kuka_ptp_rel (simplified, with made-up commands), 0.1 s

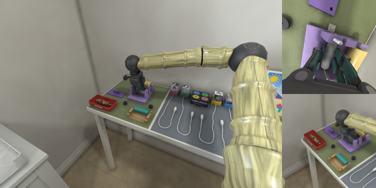R joints 122 51 59 107 87 83 13, 768 -328 51, 22 -26 -94, 60 -72 34, 33. Torso joints 449. Base. Head -25 34. Camera 131 -38 496, 75 -35 -56, -42 -91 0

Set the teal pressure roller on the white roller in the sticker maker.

PTP_REL {A1 0.84, A2 -0.13, A3 0.28, A4 0.05, A5 0.81, A6 0.73, A7 -0.14}
